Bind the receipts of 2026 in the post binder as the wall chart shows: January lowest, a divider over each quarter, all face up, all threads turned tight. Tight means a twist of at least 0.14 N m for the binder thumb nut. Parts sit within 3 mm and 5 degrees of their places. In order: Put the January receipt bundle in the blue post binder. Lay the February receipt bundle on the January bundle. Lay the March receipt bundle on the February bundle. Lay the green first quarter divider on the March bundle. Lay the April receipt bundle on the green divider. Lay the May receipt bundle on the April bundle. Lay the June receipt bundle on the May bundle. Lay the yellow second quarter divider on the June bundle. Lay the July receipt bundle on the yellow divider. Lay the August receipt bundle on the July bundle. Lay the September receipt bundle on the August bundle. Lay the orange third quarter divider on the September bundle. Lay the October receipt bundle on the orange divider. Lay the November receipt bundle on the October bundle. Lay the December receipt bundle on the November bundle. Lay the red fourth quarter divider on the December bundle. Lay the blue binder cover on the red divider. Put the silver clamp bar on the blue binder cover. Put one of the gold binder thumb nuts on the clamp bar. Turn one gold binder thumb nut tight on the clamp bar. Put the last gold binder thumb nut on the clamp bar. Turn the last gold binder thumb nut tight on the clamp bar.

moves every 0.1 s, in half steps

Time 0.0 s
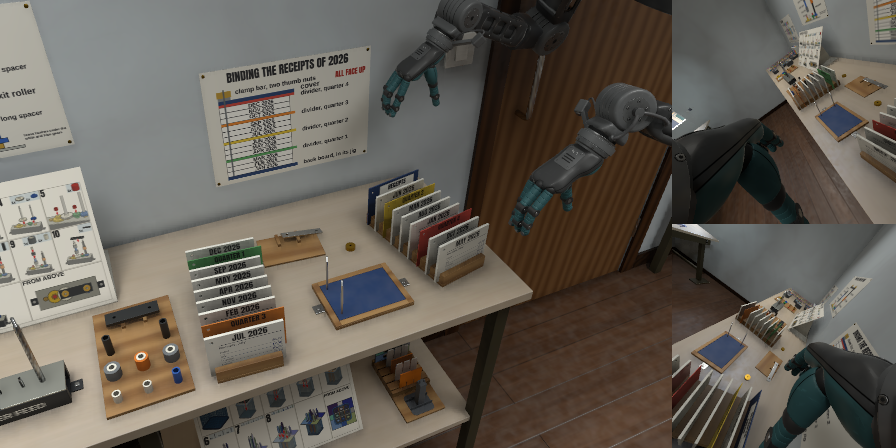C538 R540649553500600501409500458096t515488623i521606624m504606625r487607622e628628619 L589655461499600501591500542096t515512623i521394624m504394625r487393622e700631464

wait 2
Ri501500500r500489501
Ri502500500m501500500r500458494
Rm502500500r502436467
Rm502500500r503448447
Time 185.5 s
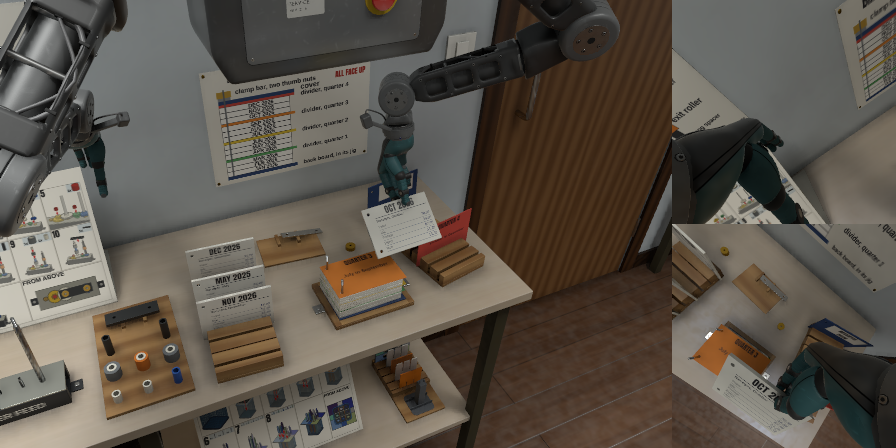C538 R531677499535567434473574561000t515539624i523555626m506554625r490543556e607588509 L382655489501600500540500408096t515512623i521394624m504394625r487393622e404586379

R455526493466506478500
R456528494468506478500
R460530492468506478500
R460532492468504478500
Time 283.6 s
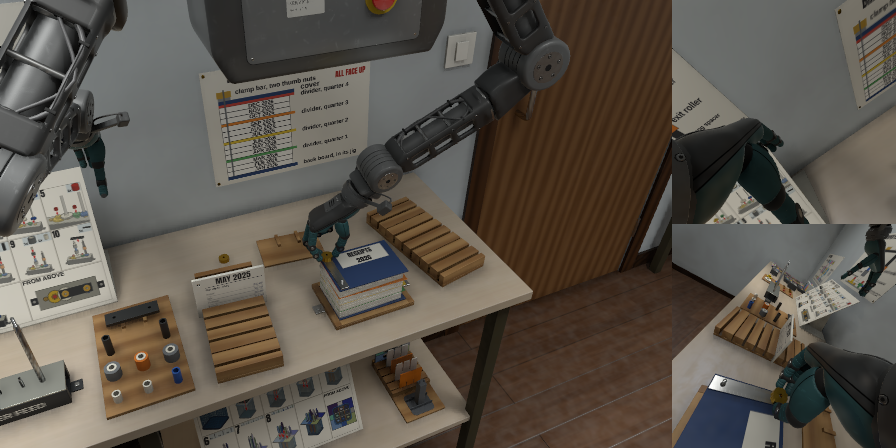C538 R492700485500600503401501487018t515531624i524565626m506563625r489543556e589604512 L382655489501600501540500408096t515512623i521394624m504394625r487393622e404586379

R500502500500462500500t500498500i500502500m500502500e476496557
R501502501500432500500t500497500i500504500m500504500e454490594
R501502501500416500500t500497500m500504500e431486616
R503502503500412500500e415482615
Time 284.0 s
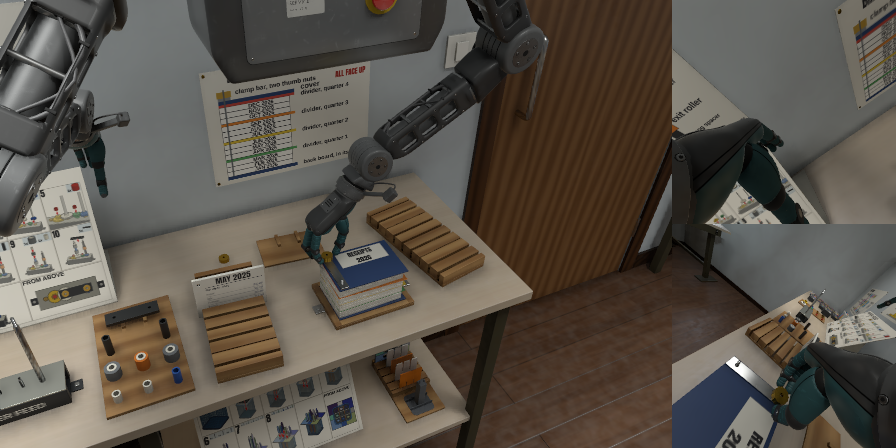C538 R492701485499600503417501444025t515528624i524569626m506567625r489543556e581602528 L382655489501600501540500408096t515512623i521394624m504394625r487393622e404586379

R503502503499410499500t500498500m500502500r500499503e405480603
R501502501499402499500r500498504e381476599
R504502501499392499500
R503502506501386499500t500499500e353476564
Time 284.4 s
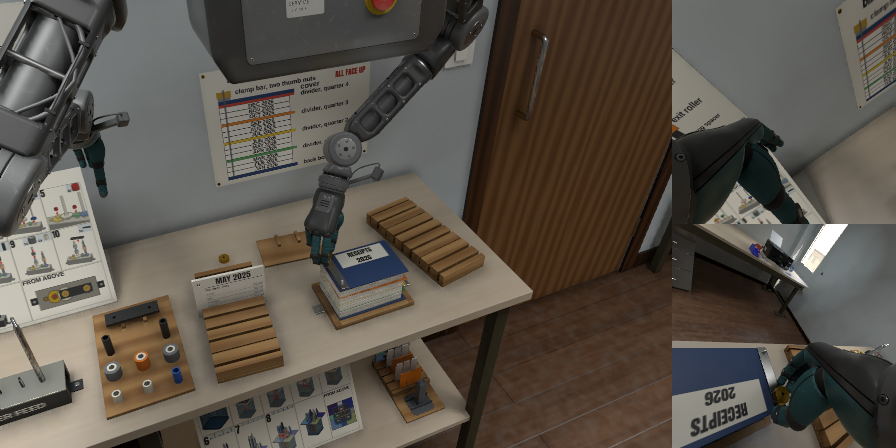C538 R491701485497600502463501407029t515527624i523572626m506569625r489541559e558598548 L381655489500600500540500408096t515512623i521394624m504394625r487393622e404586379

R507502504500384497500i501496499
R514504500498382496500i501492499e391506498
R518506504500382494500i503490498e402514481
R523508508503380494500i504490498e423528462
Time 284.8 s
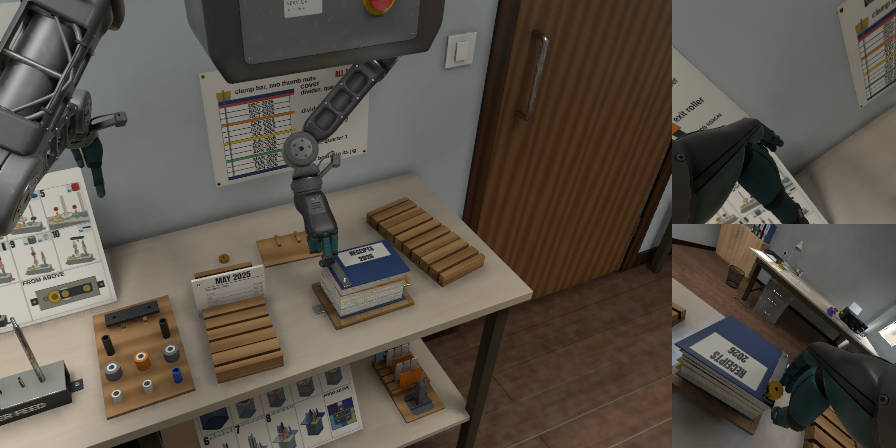C538 R488700483494600497549500413029t515526624i519572625m506569625r489541559e535598550 L380655489500600500540500408096t515512623i521394624m504394625r487393622e404586379

R527510515507378496500i505490498e446540446
R532514522508378497500i506492499e469548434
R533516532510382496500e480546434
R502502504503418500500i502501501r500500501e485532449
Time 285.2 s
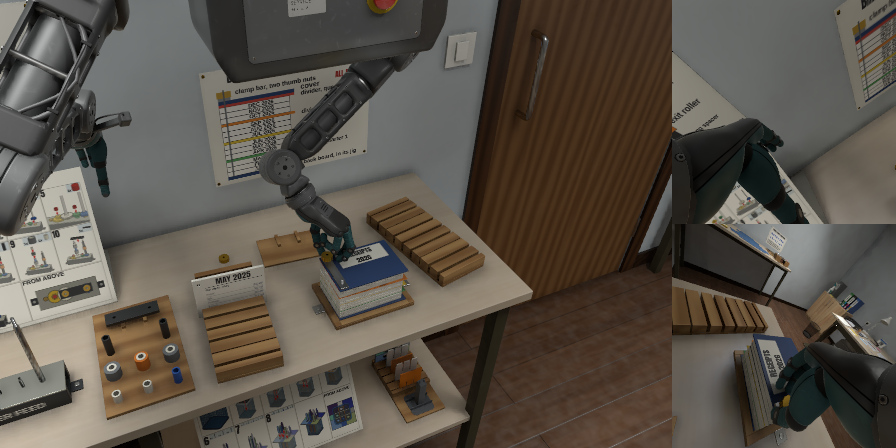C538 R493701486499600497597500474025t515526624i525564624m506568625r489541559e527606539 L382655490501600501540500408096t515512623i521394624m504394625r487393622e404586379

R491500492503462500500i500504501r501500503
R499500501503490500500i499505501r501500504
hold
Rr500500501
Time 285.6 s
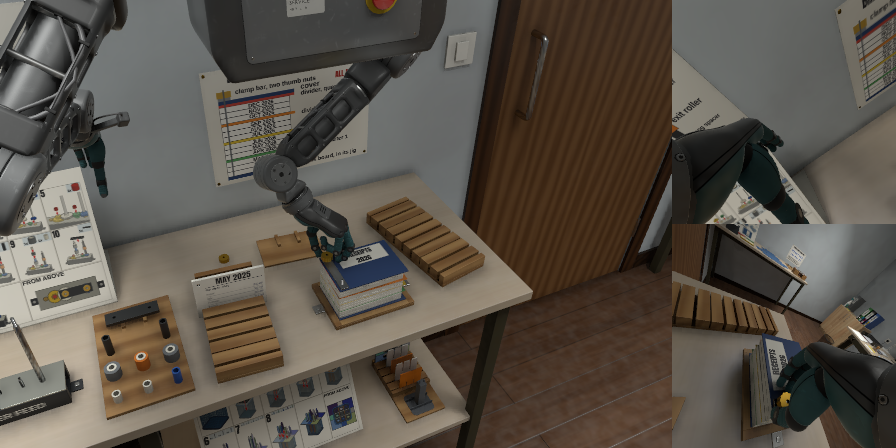C538 R492701486499600497598501483028t515526624i524568625m506568625r490541563e526608535 L382655489501600500540500408096t515512623i521394624m504394625r487393622e404585379

hold
Rt500502500i500497500m500497500r500499503
R501500499500498500500t500504500i500496500m500496500e504506496
R503498497i500496500m500496500e511510491
R504498496501532499500t500503500i500496500m500496500e544516489
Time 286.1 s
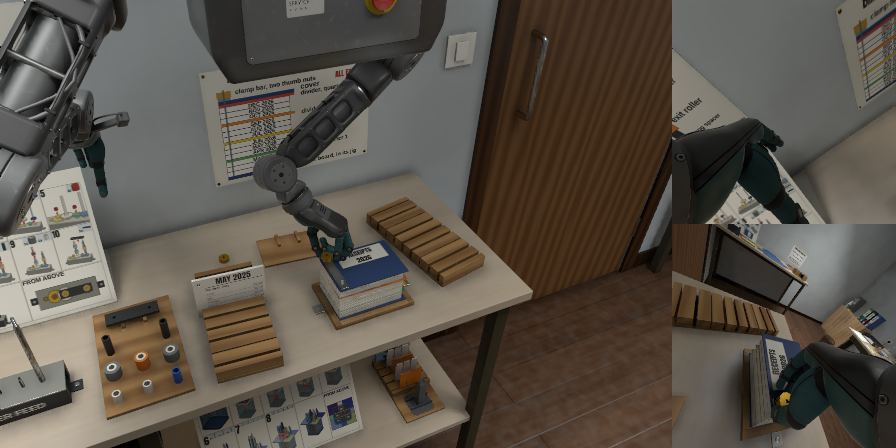C538 R492701485499600498598501482022t515527624i524565625m506565625r490540566e527608535 L381655489501600501540500408096t515512623i521394624m504394625r487393622e404586379

R503500497501578499500t500501500i500501500m500501500
R504500498500610500500t500505499i499499500m500499500r500501499
R500500500500618500500t501510498i499498499m499496498r500500497
R496500496499618501500t501509498i499496499m499494498
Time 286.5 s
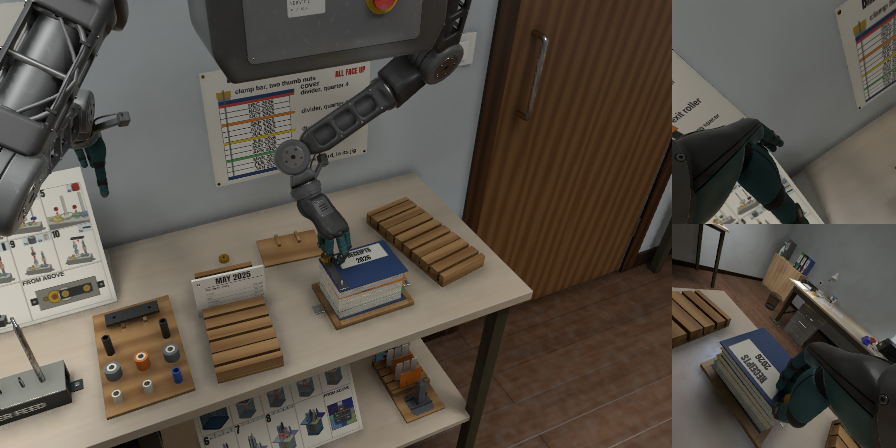C538 R494701486499600500560500420017t516533623i523563625m507567626r490540564e544610534 L382655489501600501540500408096t515512623i521394624m504394625r487393622e404586379

R490498493499616501500t500507498i500496499m499492497r500500497
R486498495500618503500m499492498r500500497
R484500499500618503500r500500497
R489500500502618504500t500501500i500499500r500500497
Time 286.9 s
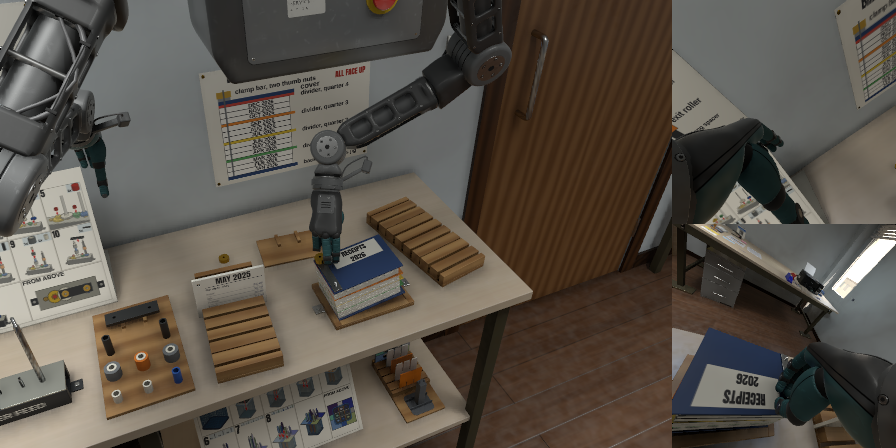C538 R494701484500600500493500400008t516538622i523560624m507562624r490540561e567609529 L382655489501600501540500408096t515512623i521394624m504394625r487393622e404586379

R486500503503618503500t500501500r500500497
R485500507503614503500i500499500r500501497
R480500512503608503500t500501500i500499500m498496500
R478500517504604504500t500501500i500499500r500501498
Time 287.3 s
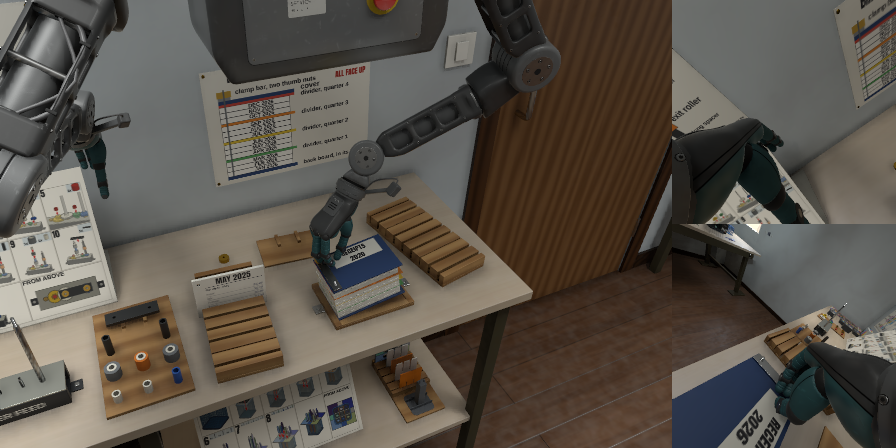C538 R496701482502600500420501441005t516539622i523559624m508560624r490541558e585606515 L382655488501600500540500408096t515512623i521394624m504394625r487393622e404586379

R475500523506600503500t500502500i500499500r500501499e547496373
R472498532507592504500i500499500m498498500e528496375
R474498539507558504500t500497501i500504501m499503501r500500502e510498423
R490504513504514501500t500490502i502514505m500508501r500499505e498502482
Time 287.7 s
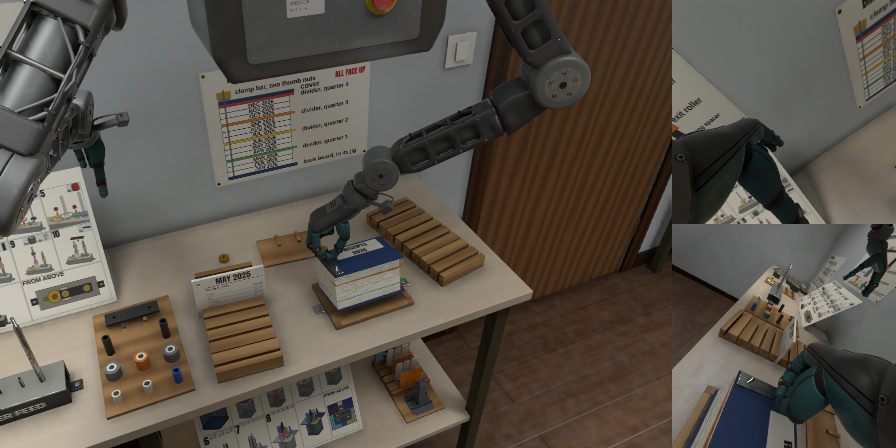C538 R494701484501600500401501487001t515538623i521549620m507557624r490541558e593604493 L382655489501600500540500408096t515512623i521394624m504394625r487393622e404586379

R493504510504462501500t500487502i502519506m500512502r500500507e484506557
R493504513506424503500t500488502i502520506m499512502r500499506e470510601
R492506514504404504500t500492501i502523505m499512502r500499505e452512623
R497508509501400501500i502519503m498506500e436510622
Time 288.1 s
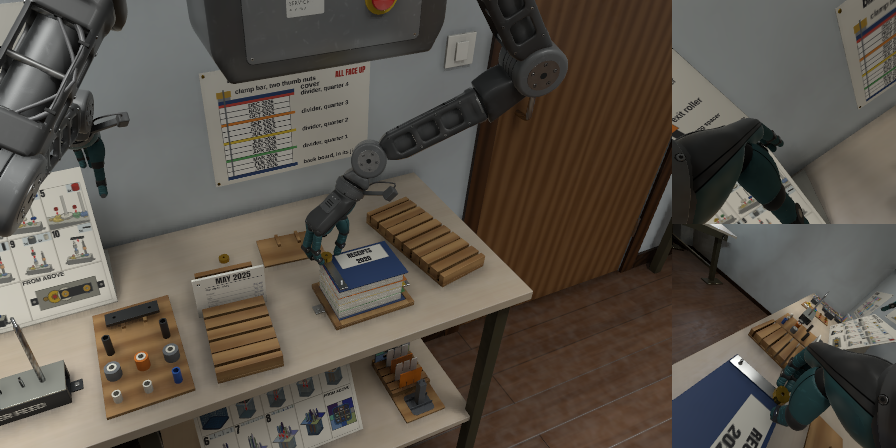C538 R493701485499600502415501447029t515526625i524569626m507570626r490540565e588606509 L381655489501600500540500408096t515512623i521394624m504394625r487393622e404586379

R503504503500394500500t500499500i501506500m499501500e422508608
R501502499500388500500i500497500m500498500
R500502497499384501500i499493499
R503502500499382499500m501497500
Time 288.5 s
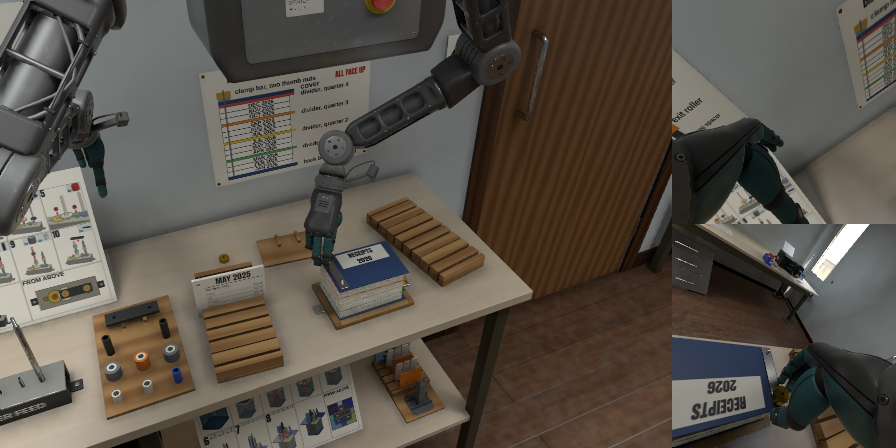C538 R491701485496600501483500402033t515524625i522575626m506570626r490540566e571608528 L381655489500600500540500408096t515512623i521394624m504394625r487393622e404585379

R510502501500380497500i500492499
R516502504501378496500i502490499
R520504508501378496500i503489499
R524508515504378496500i504489498
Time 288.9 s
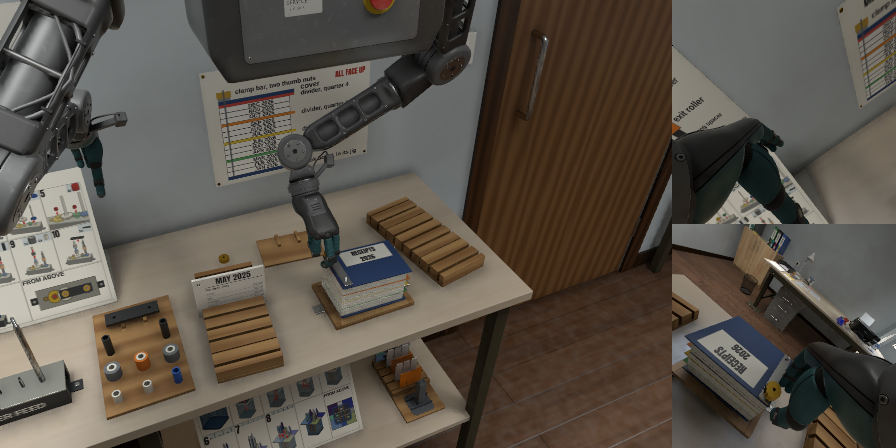C538 R489699482495600496558500419030t515524625i519571626m507568626r490540566e549610534 L381655489500600500540500408096t515512623i521394624m504394625r487393622e404585379

R529512522507378496500t500505500i504492499m500494500
R530514529508378494500
R510504515504398498500t500505500i502503501m500494500
R496502499501438499500t500503499i500501500m500501500
